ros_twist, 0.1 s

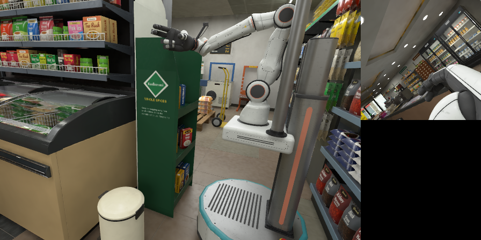R 464 292 1245, -17 98 -8, 96 18 23, 104, tips 22 3 177, 33 130 178, 9 128 178, -14 57 94, -30 55 85. Camera -14 1073 1093, 43 -86 -28, -89 -46 5

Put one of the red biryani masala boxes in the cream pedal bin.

twist: {linear: {x: -0.181, y: -0.142, z: -0.076}, angular: {x: -0.41, y: -0.28, z: 0.35}}
gripper: {position: 0.084}
thumb: {thumb_x: 0.001, thumb_y: 0.032, thumb_z: -0.002}
index: {index_x: 0.000, index_y: -0.046, index_z: -0.002}
middle: {middle_x: 0.000, middle_y: -0.032, middle_z: 0.000}
ring: {ring_x: 0.000, ring_y: 0.000, ring_z: 0.000}
little: {little_x: 0.000, little_y: 0.000, little_z: 0.000}
